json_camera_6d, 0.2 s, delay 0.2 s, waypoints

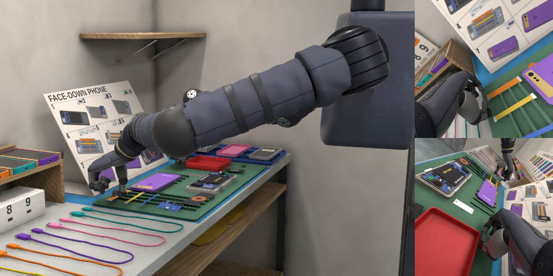R -82 84 1687, -2 98 18, -47 15 -87, 0, tips 17 40 106, 19 51 108, 7 44 68, -10 41 61, -21 40 55. L -249 147 1349, -7 97 23, 91 15 -38, 11, tips 17 -28 106, 17 -65 108, 6 -44 74, -10 -40 66, -21 -39 59. Base. Camera 1291, 0 -98 -20
{"right": {"position": [-0.082, 0.084, 1.687], "rotation": [0.883, 0.098, -0.459, -0.469, 0.151, -0.870], "gripper": 0.000, "thumb": [0.017, 0.040, 0.106], "index": [0.019, 0.051, 0.108], "middle": [0.007, 0.044, 0.068], "ring": [-0.010, 0.041, 0.061], "little": [-0.021, 0.040, 0.055]}, "left": {"position": [-0.249, 0.147, 1.349], "rotation": [0.399, -0.182, 0.899, 0.915, 0.151, -0.375], "gripper": 0.011, "thumb": [0.017, -0.028, 0.106], "index": [0.017, -0.065, 0.108], "middle": [0.006, -0.044, 0.074], "ring": [-0.010, -0.040, 0.066], "little": [-0.021, -0.039, 0.059]}, "base": [0.000, 0.000, 0.000]}

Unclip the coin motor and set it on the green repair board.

{"right": {"position": [-0.083, 0.083, 1.686], "rotation": [0.883, 0.098, -0.459, -0.469, 0.151, -0.870], "gripper": 0.001, "thumb": [0.017, 0.041, 0.105], "index": [0.019, 0.050, 0.107], "middle": [0.007, 0.044, 0.068], "ring": [-0.010, 0.041, 0.061], "little": [-0.021, 0.040, 0.056]}, "left": {"position": [-0.249, 0.147, 1.349], "rotation": [0.407, -0.183, 0.895, 0.911, 0.153, -0.383], "gripper": 0.011, "thumb": [0.017, -0.028, 0.106], "index": [0.017, -0.065, 0.108], "middle": [0.006, -0.044, 0.074], "ring": [-0.010, -0.040, 0.065], "little": [-0.021, -0.039, 0.059]}, "base": [0.000, 0.000, 0.001]}
